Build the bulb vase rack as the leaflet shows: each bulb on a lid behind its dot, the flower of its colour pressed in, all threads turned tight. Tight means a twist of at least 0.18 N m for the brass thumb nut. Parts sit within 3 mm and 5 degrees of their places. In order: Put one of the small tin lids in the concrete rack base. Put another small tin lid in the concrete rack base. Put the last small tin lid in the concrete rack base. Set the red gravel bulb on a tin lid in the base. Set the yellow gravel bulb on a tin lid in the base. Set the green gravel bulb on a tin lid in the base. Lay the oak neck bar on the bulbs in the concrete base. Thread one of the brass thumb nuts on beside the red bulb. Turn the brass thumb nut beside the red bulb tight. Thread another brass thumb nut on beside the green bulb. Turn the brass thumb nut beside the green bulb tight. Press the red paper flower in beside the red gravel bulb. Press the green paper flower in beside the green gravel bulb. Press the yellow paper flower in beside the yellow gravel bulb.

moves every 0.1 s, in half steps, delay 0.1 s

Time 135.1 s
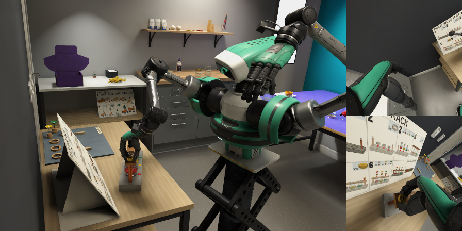C518 R465627496500600499425500566018t514528624i524561625m506562625r490540560l479539555e482554561 L561541432499600499578501562096t515512623i521394624m504394625r487393622l472396602e651539456

R496498501500612500500m500495498r500501497l500501498e511536437
R498498502500612500500
R498498502500612500500
R496498501500612500500r500501499l500501499
R496498501500612500500e498532487
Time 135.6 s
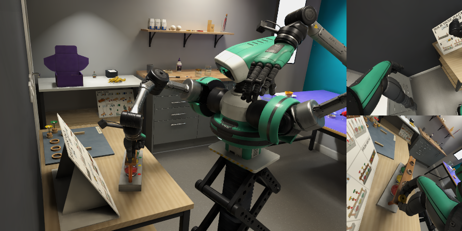C518 R465627496500600500518500598018t514529624i524561625m506562625r490541557l478540552e484564549 L561541432499600499578501562096t515512623i521394624m504394625r487393622l472396602e651539456

R497498504498612500500
R495498503498612500500t504513497r499501499l500501499
R495498503498614500500
R497498504498614502500
R497498504498614502500e469482586
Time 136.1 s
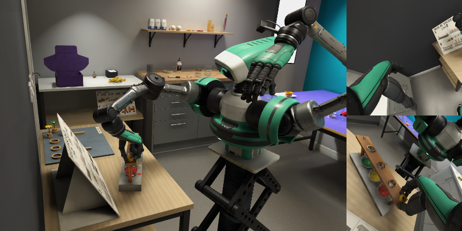C518 R465627496499600500594500535018t514529624i524561625m506562625r490542556l478542551e479568557 L561541432499600499578501562096t515512623i521394624m504394625r487393622l472396602e650539456

R497498504498614500500
R497498504498614500500
R497498504496614499500
R497498504496614501500
R499498504496606501500e504486604
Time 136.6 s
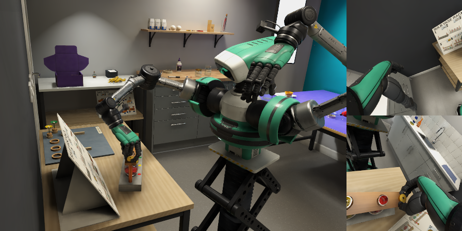C518 R465627496500600501578501437018t514530624i524562625m506563625r489542556l478542551e474562583 L560541432499600499578501562096t515512623i521394624m504394625r487393622l472396602e650539456

R499496504496566499500t505512496i498493498r500501499
R500496502496524499500
hold
Rt502509497i498494498
R498498502t501510497i498493498m500492497
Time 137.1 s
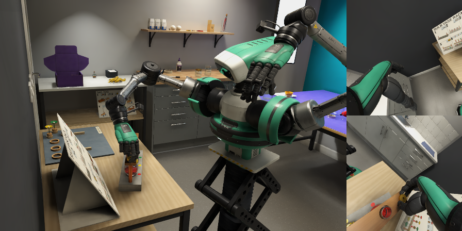C518 R465627496501600500557500418018t517530624i524562625m506564626r490543556l478542551e474561592 L561541432499600499578501562096t515512623i521394624m504394625r487393622l472396602e650539456

hold
Rt500506499i500496499m500496499
R496498501500498502500t501500500i501500500m499500500
R498500502500494502500t500499500i500501500m500501500
R498500502500488500500t500498500i499501500m500501500
R498500500500468500500t500498500i499502500m500502500
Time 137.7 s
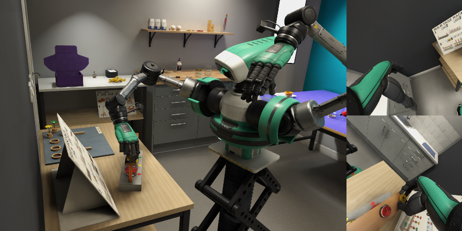C518 R465626497500600500560500420021t517529624i524564626m506566626r490543556l478542551e474562591 L561541432499600499578501562096t515512623i521394624m504394625r487393622l472396602e650539456

R498500500500440500500t500497500i500502500m500502500
R498500500500422500500t500498500i500503499m500503499
R500500500502416500500
R502500500502414500500i500501500
R502500500502414500500i500501500m500501500r500499501l500499501
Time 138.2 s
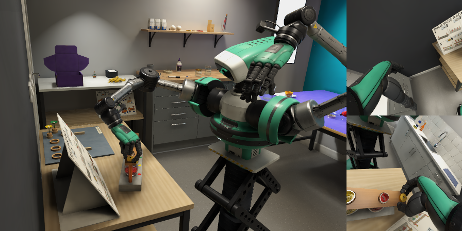C518 R465626497500600499597500476027t517526624i524568625m506569625r490543556l478542551e473567574 L560541432499600499578501562096t515512623i521394624m504394625r487393622l472396602e650539456

R500500500502434498500t499499500i500501500r500499502l500500503
R500500498502468498500t499498500r500499505l500499504
R500500500t498498500r500499504l501497504
Rm501500500r500499506l501498505
R500500502500500502500r500499505l501500503
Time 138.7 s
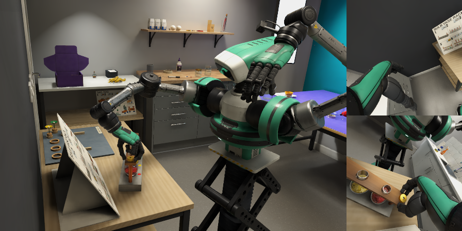C518 R465627497500600500600500505030t515525624i524569625m506570625r490541561l478539556e475570565 L560541432499600499578501562096t515512623i521394624m504394625r487393622l472396602e650539456

Rr500499505l501501503
R500500498500500500500r500500502l501500502
Rr500500501
hold
R502498500
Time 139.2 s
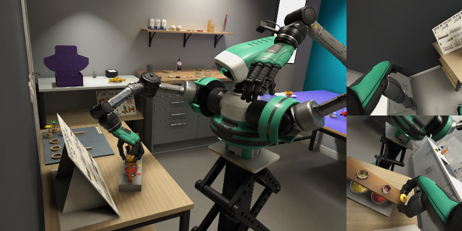C518 R465627496500600500600500506030t515524624i524569625m507570625r490540566l479539560e475570565 L560541432499600499578501562096t515512623i521394624m504394625r487393622l472396602e650539456

R502498498
hold
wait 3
Rt500501500i500498500m500497500
R502500500t500507500i500496500m500495500
R502500500500502500500t500509500i500496500m500495500
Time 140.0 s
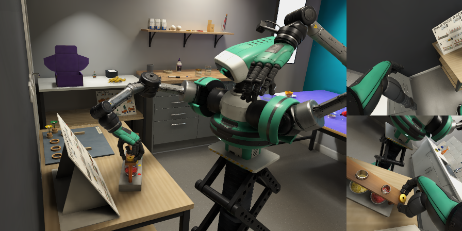C518 R465627496500600500600500506026t515526624i524567625m507567625r490540566l479539560e475569565 L560541432499600499578501562096t515512623i521394624m504394625r487393622l472396602e650539456

Rt500503500i500496500m500495500
R500500500500504500500t500497500i500496500m500495500
R500500500500506500500i500496500m500500499
R500500500500516500500t501510498i499497499m499496498r500500499l500500499
R500500502500524500500t502521494i498493497m499491496r500500497l500500497
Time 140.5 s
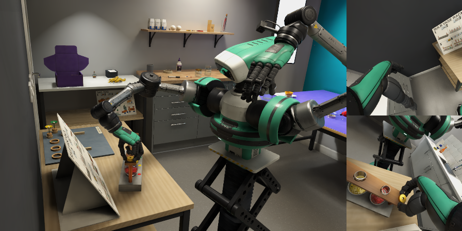C518 R465627496500600500600500499021t515527624i524562625m506564625r490540566l479539559e475569566 L561541432499600499578501562096t515512623i521394624m504394625r487393622l472396602e650539456

R500500502500530500500t502523493i498492497m499490496e497486530
R500498500500530500500t502517495i499493498m500492497r500500497l501500497
R502498500500530500500t503517495m500491497r500500497l501501498
R502498500498532500500t504518494i499492497m500490496l501501498
R500498498498532500500t505521493i498491497m499489495r500500497l500500498
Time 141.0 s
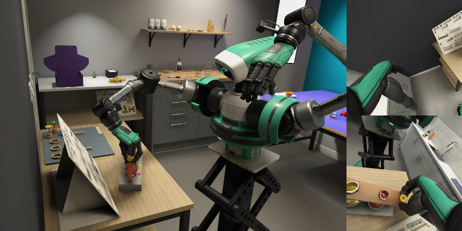C518 R465627496500600500596500471017t513530624i524561625m506563625r490540561l479540555e474567574 L560541432499600499578501562096t515512623i521394624m504394625r487393622l472396602e651539456

R500498498500530500500t506524492i498491497m499488495l500500498
R500498500500530500500r500501497l500500498
R502498498500530502500i498490497l500501498
R502498498498530502500t507523492r500501498l500501498
R500498498498532500500
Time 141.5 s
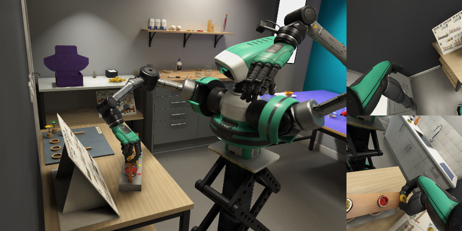C518 R465627496500600500584500446016t512530624i524561625m506562625r490541557l478541552e473565582 L560541432499600499578501562096t515512623i521394624m504394625r487393622l472396602e651539456

R500498498500532500500r500501499l500501499
R500500498500528500500
R502500498500518500500
Rt509524491r499501499
hold
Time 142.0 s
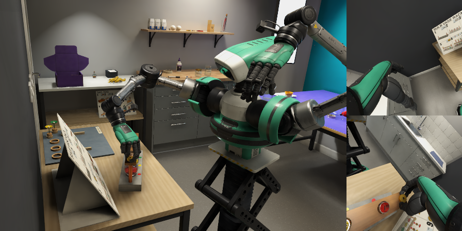C518 R465627496500600500572500431016t511530624i524561625m506563625r490542556l478542551e473564587 L560541432499600499578501562096t515512623i521394624m504394625r487393622l472396602e651539456

R500498498
Rt508519494i498493497m500491496
R500500500500498500500t503506499i499498499m500497499
R498500500500496500500t500499500i500501500m500501500
R498500500500490500500t500499500i500501500m500501500
R498500500500480500500t500498500i500501500m500502500
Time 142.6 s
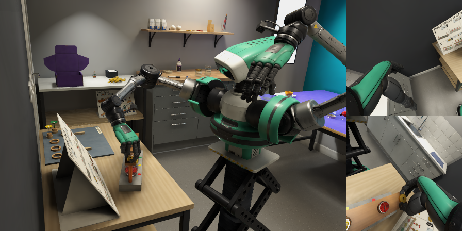C518 R465627496500600500575500434020t511528624i524563625m506564625r490542556l478542551e473564586 L561541432499600499578501562096t515512623i521394624m504394625r487393622l472396602e651539456

R498500500500450500500t500498500i500502500m500502500
R498500500500418500500t501495500i500505500m500505500r500499502l500499501
R500500500502402500500t502496500i500505500m500504500l500500503
R500500500502406500500t503498500r500499506l500499504
R502500498502442498500t503500500l501497504
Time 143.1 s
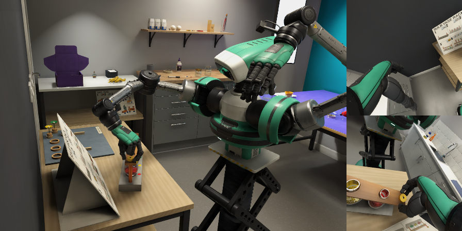C518 R465627496500600499600500496030t513524624i524569625m506569625r490541559l478541554e474569568 L560541432499600499578501562096t515512623i521394624m504394625r487393622l472396602e651539456

R502498500502478500500l501498505
Rr500500502
R500500502500500500500r500500502
R500500500r500500502l501500502
R500498502r500500502e502490500
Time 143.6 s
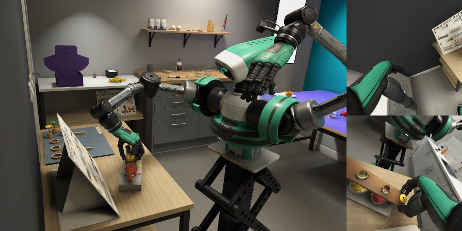C518 R465627496500600500600500505030t515524624i524569625m506569625r490541564l478539559e475570565 L560541432499600499578501562096t515512623i521394624m504394625r487393622l472396602e651539456

R499498504e502490502
R499498504r500499501
Rr500499501
hold
hold
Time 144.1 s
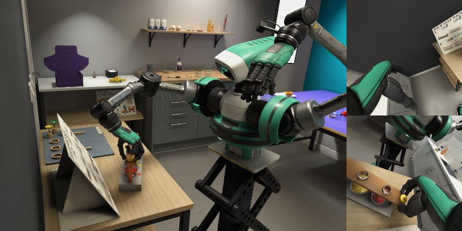C518 R465626497500600500600500505030t515524624i524569625m506569625r490540566l479539560e475569565 L560541432499600499578501562096t515512623i521394624m504394625r487393622l472396602e651539456

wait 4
R502498498
hold
hold
hold
Rt500505500i500496500m500495500
Rt500509500
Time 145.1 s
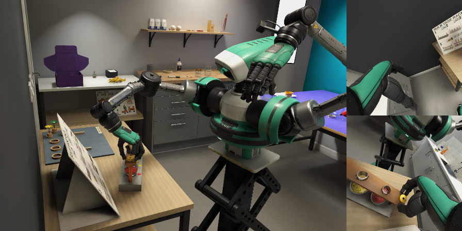C518 R465626497500600500600500505028t515525624i524568625m506568625r490540566l479539560e475568565 L560541432499600499578501562096t515512623i521394624m504394625r487393622l472396602e651539456

Rt500504500i500496500m500495500
R500500500500502500500i500496500m500495500
R500500500500504500500t500498500i500496500m501500500
R500500502500506500500t501500500i500498500m500499499
R500500502500516500500t501510498i499498499m500495498r500500499l500500499
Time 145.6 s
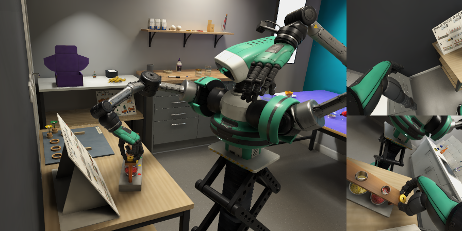C518 R465626497500600500600500503021t515528624i524563625m506565626r490540566l479539560e475568565 L561541432499600499578501562096t515512623i521394624m504394625r487393622l472396602e651539456

R500500502500526500500t502519494i498494497m499490496r500500497l500500497
R500500502500530500500i498494498l501500497
R500498500500530500500i499493498m500490496r500500497
R502498500500530500500t504518495i499492498m500488496r500500497l501501497
R500498500498530500500t505521493i499491497m500487495
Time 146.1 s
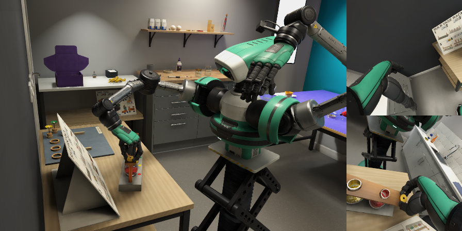C518 R465626497500600501597500477017t513531624i524561624m506565625r490540562l479539556e474567573 L560541432499600499578501562096t515512623i521394624m504394625r487393622l472396602e651539456

R500498500498530500500t506524492i498491497m499486494r500500497l500500498
R500498498500532502500r500501497l500500498
R499500496500532502500t503522492m499485494l500500498
R499498496498532500500i499493498r500501498l500501498
R499498496498532500500
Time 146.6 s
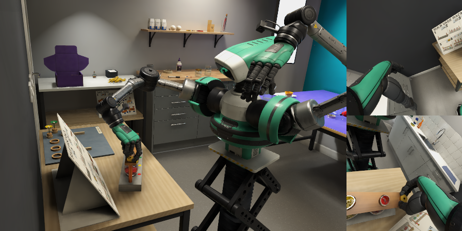C518 R466626497500600500587500451015t514532624i523559624m507565626r490541558l479540553e473566581 L561541432499600499578501562096t515512623i521394624m504394625r487393622l472396602e651539456

R497500495500532500500
R497500495500532500500i499495498m498484493r500501499l500501499
R497498495500530502500
R497498495498518502500
Rt506522492r499501499
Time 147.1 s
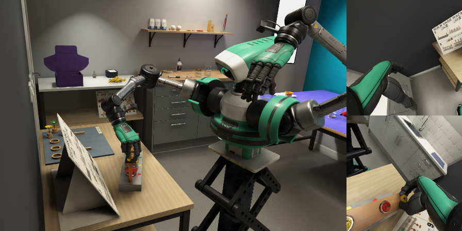C518 R466626497500600500573500432015t513532624i524558624m505565626r490542557l478541551e473564588 L561541432499600499578501562096t515512623i521394624m504394625r487393622l472396602e651539456

R497500495500502500500
hold
Rt501522492i498494498m501481492
Rt500516495i498495499m501486495
Rt500506499i500499500m500495499
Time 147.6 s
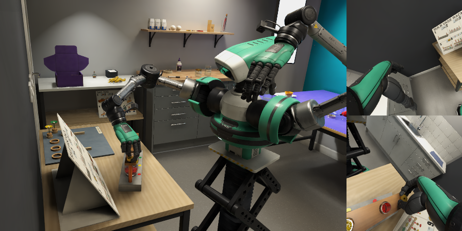C518 R466626497501600500572500431013t518533624i524558624m506565626r489542556l478541551e473564588 L561541432499600499578501562096t515512623i521394624m504394625r487393622l472396602e651539456

R495498495500496502500t499500500i500501500m499500500
R495500495500490502500t500499500i500502500m499501500
R497500495500478500500t500499499i500502499m499502499
R496500497500448500500t499498499i500501499m499503499
R496500497500418500500t498495500i500504500m500504500r500499501l500499501e500514417
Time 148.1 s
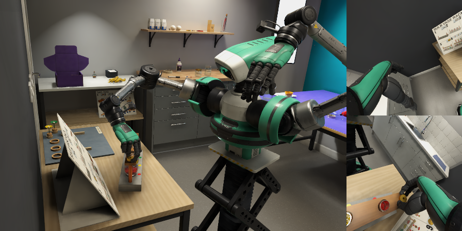C518 R465626497500600500584500446020t519530624i525562624m505568626r489542556l478541551e473566583 L561541432499600499578501562096t515512623i521394624m504394625r487393622l472396602e651539456

R498500498500402500500t497494500i499506501m501502500r501497503l500499504
R500500500502406500500i499507501r500499506l500499503
R502500500502438500500i499504501r500499505l501499505
Rm501500500l501499504
Rt499500501r500500502l501499504
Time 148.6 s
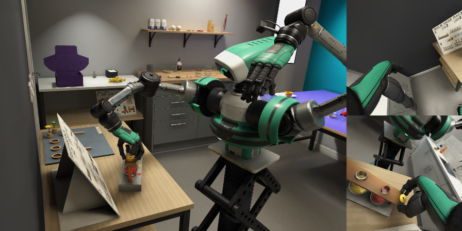C518 R465626496500600500600500505030t516524624i524570625m506570626r490540562l478540557e475569565 L561541432499600499578501562096t515512623i521394624m504394625r487393622l472396602e650539456

Rr500500502
Rr500500502
Rr500500502
Rt500506500i500495500m500494500r500500502
R500500500
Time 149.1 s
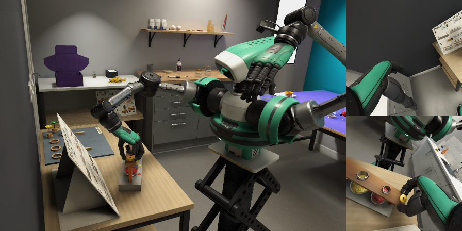C518 R465626497500600500600500505028t515525625i524569626m506568626r490540565l479539559e475569565 L560541432499600499578501562096t515512623i521394624m504394625r487393622l472396602e650539456

R498502500t500506500i500494500m500494500
R498502500500502500500t500505500i500494500m500499500
R500500500t501509498i500496499m500494498r500500499
R500500500500504500500t501518494i499493497m499490495r500500497l500500498
R500500500500510500500t502520493i498492497m499489495l501500497
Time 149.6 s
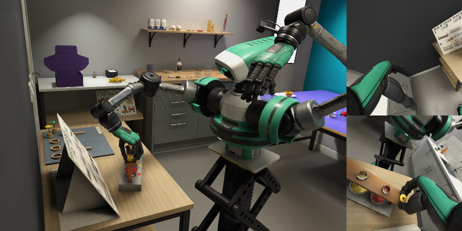C518 R465627496500600500600500504018t515531625i524563625m506565626r490540565l479539559e475569565 L561541432499600499578501562096t515512623i521394624m504394625r487393622l472396602e651539456

R500500500500522500500t501515495i499494498m499491496r500500497
R500498500500528500500t501515495r500500497l501501497
R502498500500530500500i499493498
R502498500498530500500t503517494m500490496r500500497l500500498
R500498500498530500500t504520493i498492497m500489496r500501497l500500498
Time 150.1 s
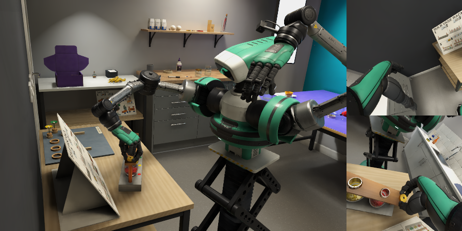C518 R465627497500600500598500480017t513531624i524562625m506564625r490540560l479540554e474568572 L560541432499600499578501562096t515512623i521394624m504394625r487393622l472396602e650539456

R500500500500532500500t506522492i498491497m500488495l500500498
R502498498500532500500t507523492m500487495r500501498l500501498
R500498498498532500500t508523491r500501498
R500498498498530500500l500501499e501488529
R500498498500530500500
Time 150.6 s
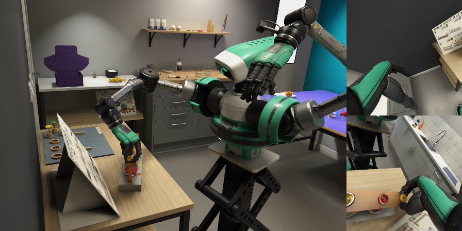C518 R465627497500600500589500454016t510532624i524561625m507565625r490541557l478541552e473566580 L560541432499600499578501562096t515512623i521394624m504394625r487393622l472396602e650539456

R500498498500532500500t511523491m499486494r500501499l500501499
R500500498500532500500
R500498500500532500500
R502498502500524500500t512523491i497489496m499489495r499501499
R504498503
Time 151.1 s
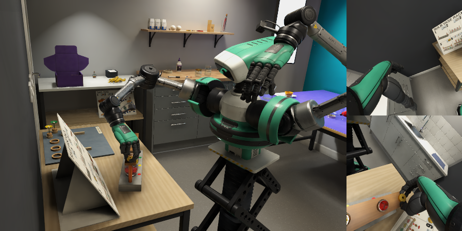C518 R465627496500600500573500432016t510532623i524563625m506562625r490542556l478542551e473564587 L560541432499600499578501562096t515512623i521394624m504394625r487393622l472396602e650539456

R504498503500504502500t513523492i497488496
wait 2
Rt503512496i499494498m500495498
Rt499500500i501500500m500499500
Rt499499500i500501500m500501500
Rt500499500i500502500m500501500
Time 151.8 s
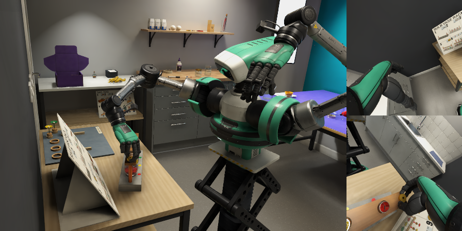C518 R465626496500600500572500431020t515529624i524564625m506564625r490543556l478542551e473564587 L560541432499600499578501562096t515512623i521394624m504394625r487393622l472396602e650539456

Rt500499500i499502500m500502500
Rt500498500i500503500m500503500
Rt500493500i500506500m500507500r500499504l500499503
Rt500494500i500505500m500505500r500499503
Rm501503500r500498507l501498506
Rr500499504l501499503
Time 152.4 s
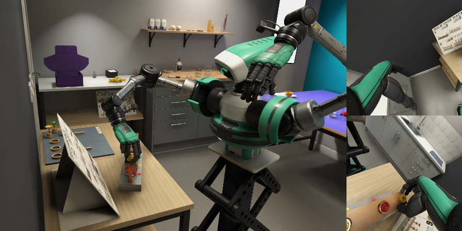C518 R465627496500600500572500431033t515522624i524571625m506571625r490541560l478540554e473564587 L560541432499600499578501562096t515512623i521394624m504394625r487393622l472396602e650539456

Rl500500503
Rr500500502l500500502
hold
Rr500500502
Rr500500502l501500501
R500490500
R500474500
R500458500l500499501
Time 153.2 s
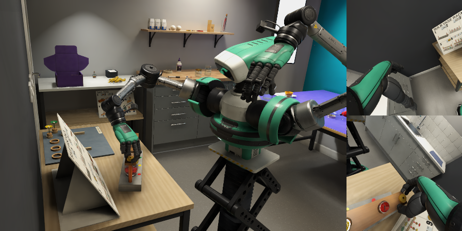C518 R465625496500600500572500431034t515522624i523571625m507571625r490540565l479540559e474563588 L560541432499600499578501562096t515512623i521394624m504394625r487393622l472396602e650539456

R500450500
R500460500
R500480500
hold
hold
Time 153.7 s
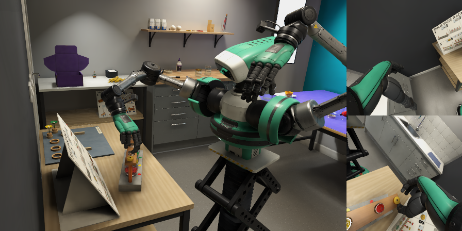C518 R465616496500600500572500431034t515522624i523571625m507571625r490540566l478539560e474561588 L561541432499600499578501562096t515512623i521394624m504394625r487393622l472396602e650539456

hold
B499497501
B496491504
B493483507
B490476510
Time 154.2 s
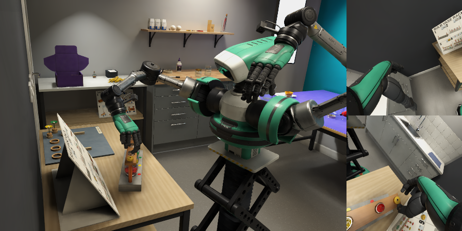C518 R465617498500600500573501432034t515522624i523571625m507571625r490540566l478539560e473561590 L561541434499600500578501563096t515512623i521394624m504394625r487393622l472396602e650539461

B487470512
B485465515
B484461517
B482457519
B481453519
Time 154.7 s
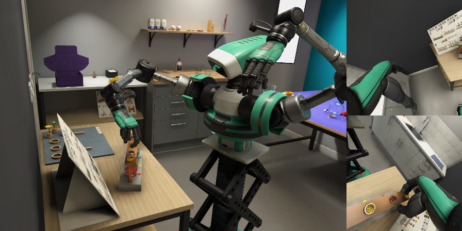C518 R462617512500600500577500436034t515522624i523571625m507571625r490540566l478539560e465561604 L562541454499600499574501567096t515512623i521394624m504394625r487393622l472396602e650539485

B480451520
B479450521
B479450521
B480451520
B481454519
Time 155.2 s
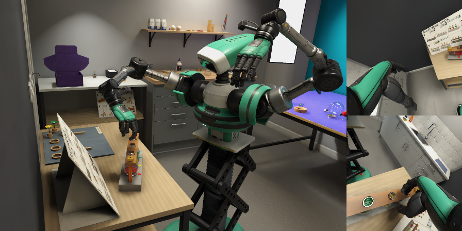C518 R457616530500600500581500442034t515522624i523571625m507571625r490540566l478539560e453561622 L560541480499600499569501573096t515512623i521394624m504394625r487393622l472396602e646539517

B482457518
B484461517
B486466515
B488472512
B491478509
